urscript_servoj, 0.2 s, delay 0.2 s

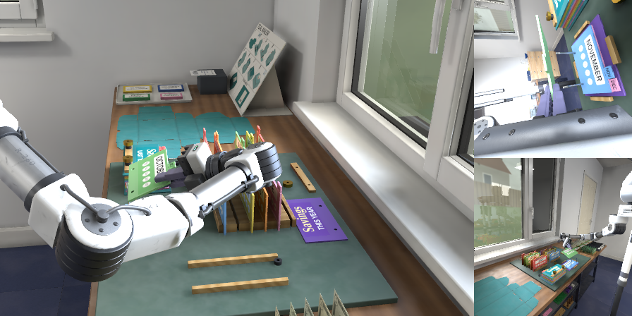R joints 51 63 -91 95 132 -103 -16, 575 112 153, -79 51 -35, 40 0 -92, 3. Torso joints 671. Base. Camera 540 -859 627, 17 90 -40, 98 -18 2
servoj([0.8915, 1.0966, -1.5826, 1.6565, 2.3104, -1.8025, -0.2765])
rq_move(247)
set_torso([0.671])
set_base([0.000, 0.000, 0.0000])

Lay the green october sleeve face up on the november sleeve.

servoj([0.8863, 1.0378, -1.6565, 1.5738, 2.3544, -1.8353, -0.2755])
rq_move(255)
